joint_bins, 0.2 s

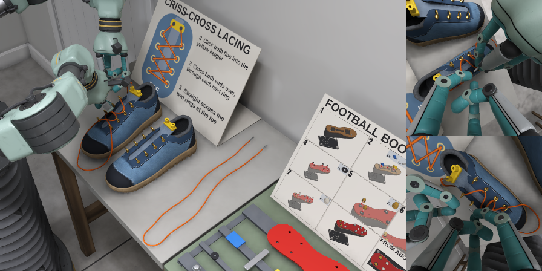R joints 118 22 -110 111 -99 54 32, 490 36 127, 27 42 -87, -65 -59 -48, 7, tips 0 24 111, 6 3 145, -4 3 144. L joints 104 30 -92 83 -85 99 -124, 511 65 152, -19 -43 -88, -80 -45 39, 21, tips 0 -28 101, 12 -7 147, -11 -7 146. Torso joints 204. Base. Camera 423 -1027 1000, 22 68 -70, 95 -31 0

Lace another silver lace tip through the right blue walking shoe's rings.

128 128 128 128 128 128 128 17 128 128 128 128 128 128 128 128 128 120 127 131 126 135 126 137 38 128 128 128 128 128 128 128 128 128 128 128 128 128
